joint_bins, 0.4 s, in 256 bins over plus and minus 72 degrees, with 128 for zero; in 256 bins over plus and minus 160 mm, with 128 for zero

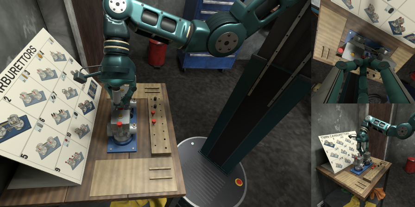R joints 44 31 75 41 -102 99, 465 -273 150, 0 -1 -100, -68 -73 0, 0, tips 0 -7 151, 5 3 150, -6 3 152. Torso joints 836. Base. Camera 657 40 520, -52 -46 -72, -72 69 8

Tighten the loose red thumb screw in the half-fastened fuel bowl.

127 133 112 126 127 110 0 128 113 137 146 138 141 110 139 143 128 128 128 128
